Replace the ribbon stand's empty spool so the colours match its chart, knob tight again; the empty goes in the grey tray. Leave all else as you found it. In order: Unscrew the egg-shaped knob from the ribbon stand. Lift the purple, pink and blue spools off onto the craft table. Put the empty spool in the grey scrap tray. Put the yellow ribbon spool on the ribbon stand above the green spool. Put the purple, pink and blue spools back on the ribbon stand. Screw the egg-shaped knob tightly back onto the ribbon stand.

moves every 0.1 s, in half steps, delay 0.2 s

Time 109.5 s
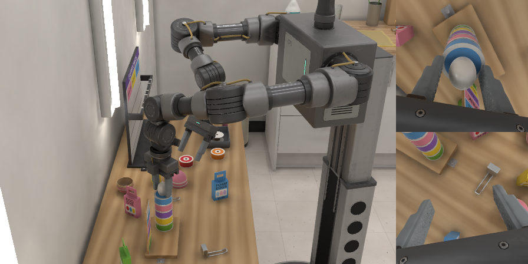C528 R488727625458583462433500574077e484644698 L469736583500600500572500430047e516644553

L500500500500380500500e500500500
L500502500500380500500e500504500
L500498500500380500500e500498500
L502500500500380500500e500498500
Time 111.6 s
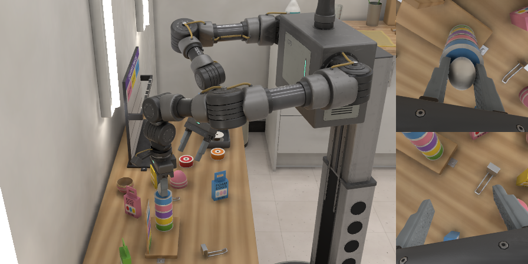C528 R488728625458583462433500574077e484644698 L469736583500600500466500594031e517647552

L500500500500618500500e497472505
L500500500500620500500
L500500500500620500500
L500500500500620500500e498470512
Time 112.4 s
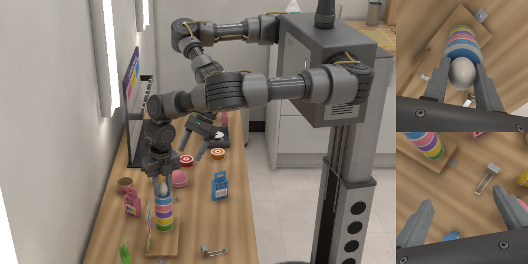C528 R488727625458583462433500574077e484644698 L469736583500600500588500548031e516637556

L500500500500622500500e500502500
L500500500500618500500e501506496
L500500500500620500500e500502500
L498500500500620500500e499500504
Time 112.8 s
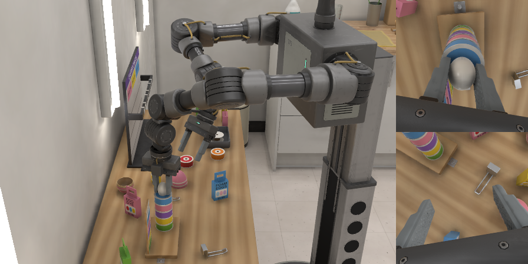C528 R488728625458583462433500574077e484644698 L469736583500600500591500459031e516635556

L498500500500620500500e499502504
L498500500500620500500e500506502
L498500500500618500500
L498500500500620500500e499498504
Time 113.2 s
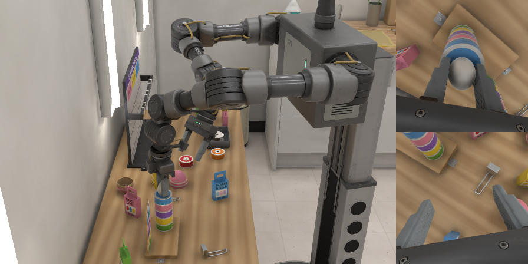C528 R488727625458583462433500574077e484644698 L469736583500600500532500405031e515635556

L498500500500620500500e500500502
L498500500500620500500e500500500
L500500500500618500500e500498500
L500500502500620500500e500500500
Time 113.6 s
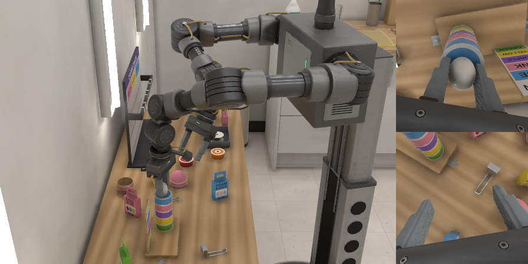C528 R488727625458583462433500574077e484644698 L469736583500600500461500408031e515635557

L500500502500620500500e500502498
L500500502500618500500e500498500
L500500502500620500500
L500500502500620500500
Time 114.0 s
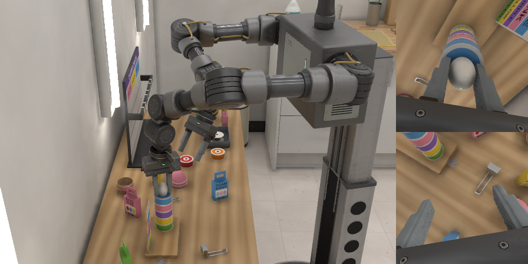C528 R488728625458583462433500574077e484644698 L469736583500600500403500475031e515635557

L500500502500612500516
L500500500500574500500
L500500500500532500500
hold
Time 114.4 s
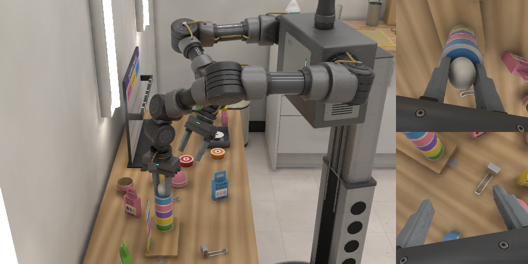C528 R488727625458583462433500574077e484644698 L469736583500600500415500552031e515632559

hold
hold
hold
L500500500500456500500
L500500500500414500500
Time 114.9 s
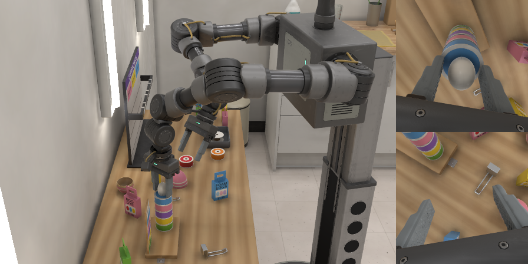C528 R488728625458583462433500574077e484644698 L469736583500600500423500564047e515631560

L500500500500388500500
L500500500500388500500
L500500500500388500500
L502500500500390500500
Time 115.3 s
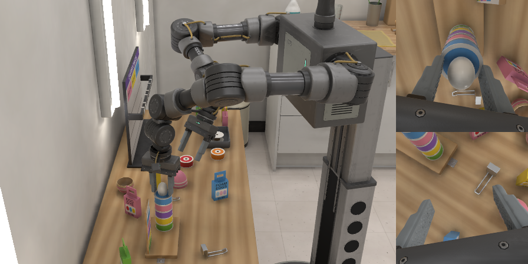C528 R488728625458583462433500574077e484644698 L469736583500600500402500522047e515634558

L502500502500390500500
L500500500500388500500
L500500500500388500500
L500500500500386500500
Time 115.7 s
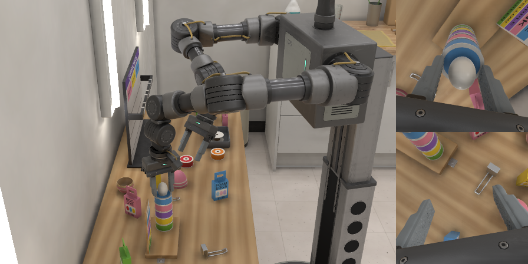C528 R488728625458583462433500574077e484644698 L469736583500600500415500448047e516639555

L500500500500386500500e501512496
L500500500500386500500
L502500500498388500500e500500502
L502500500498388500500e500502502
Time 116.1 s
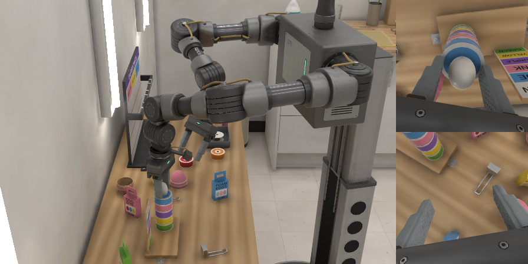C528 R488728625458583462433500574077e484644698 L469736583500600500475500403047e516644553

L500498500500388500500e500494500
L500498500500388500500e500498500
L500500500500386500500e500498502
L502502500500388500500e498502500
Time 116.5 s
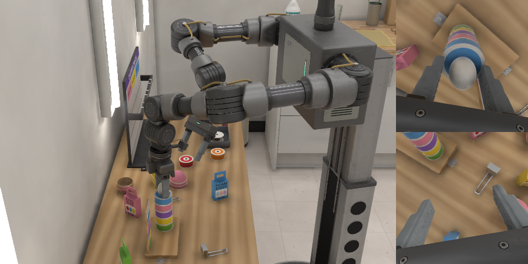C528 R488727625458583462433500574077e484644698 L469736583500600500550500413047e516644553

L500498500500388500500e502500498
L502500500500388500500e500500498
L500500500500388500500e500498500
L500500500500388500500e500500500
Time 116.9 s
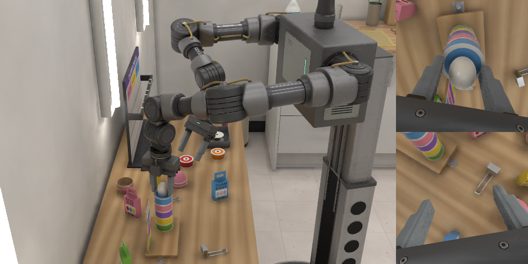C528 R488728625458583462433500574077e484644698 L469736583500600500596500473047e516644553

L500500500500388500500e498496502
L500500500500394500500
L500498500500430500500
hold
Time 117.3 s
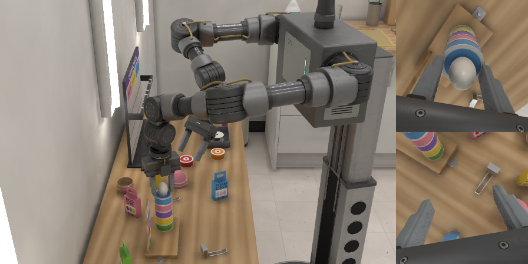C528 R488728625458583462433500574077e484644698 L469736583500600500588500548047e516644553

L500500500500494500500
L500500500500500500472
hold
hold
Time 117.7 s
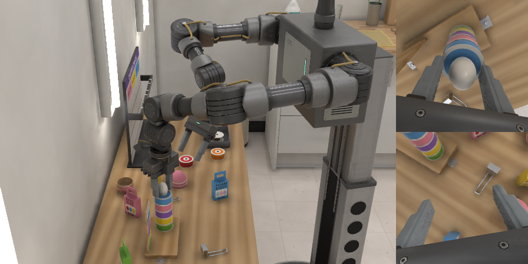C528 R488728625458583462433500574077e484644698 L469736583500600500569500573047e516645553

hold
L500500500
hold
hold
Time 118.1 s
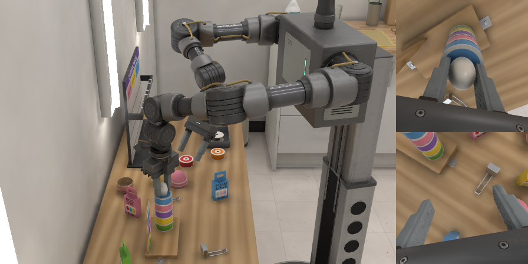C528 R488728625458583462433500574077e484644698 L469736583500600500569500573031e516645553

hold
L500500500500544500500
L500500500500590500500
L500500500500616500500e496468509
L500500500500618500500
L500500500500616500500
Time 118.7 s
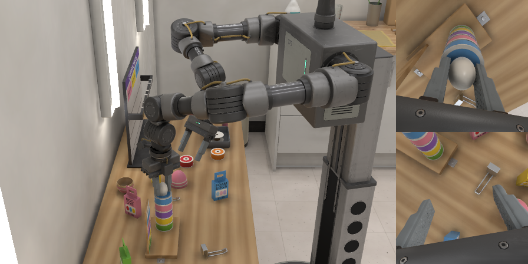C528 R488727625458583462433500574077e484644698 L469736583500600500586500551031e516644553

L500500500500618502500
L500500500500618502500
L500500500500618502500e499482506
L498500500500618502500e499490504
